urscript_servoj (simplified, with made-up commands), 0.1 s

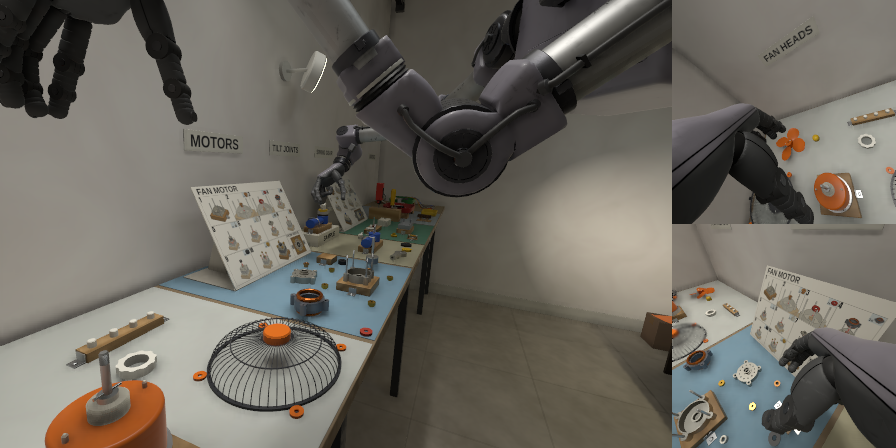R joints 5 68 60 110 -75 -26, 381 -623 227, -18 55 -82, 98 7 -17, 63, tips 15 7 124, 24 85 126, 5 86 125, -11 40 66, -27 38 59. L joints 41 -20 98 -20 -101 -3, 603 157 395, 0 0 -100, -100 0 0, 96, tips 15 12 123, 26 -105 124, 5 -106 125, -16 -106 122, -40 -102 103. Torso joints 604. Base. Camera 422 463 360, -6 -98 -20, -100 5 5
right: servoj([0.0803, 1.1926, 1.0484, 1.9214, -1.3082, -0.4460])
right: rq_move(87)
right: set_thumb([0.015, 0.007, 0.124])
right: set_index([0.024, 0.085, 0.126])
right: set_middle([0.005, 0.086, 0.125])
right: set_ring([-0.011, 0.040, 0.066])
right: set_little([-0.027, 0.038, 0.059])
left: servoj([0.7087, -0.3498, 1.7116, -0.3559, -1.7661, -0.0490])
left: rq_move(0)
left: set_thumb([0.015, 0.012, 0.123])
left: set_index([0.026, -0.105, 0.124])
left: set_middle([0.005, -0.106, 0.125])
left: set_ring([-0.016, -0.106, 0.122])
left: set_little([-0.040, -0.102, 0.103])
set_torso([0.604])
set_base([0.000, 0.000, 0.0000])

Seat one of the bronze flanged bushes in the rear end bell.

right: rq_move(139)
right: set_thumb([0.015, 0.019, 0.124])
right: set_index([0.023, 0.074, 0.126])
right: set_middle([0.005, 0.075, 0.125])
right: set_ring([-0.011, 0.040, 0.067])
set_base([0.000, 0.000, -0.0001])
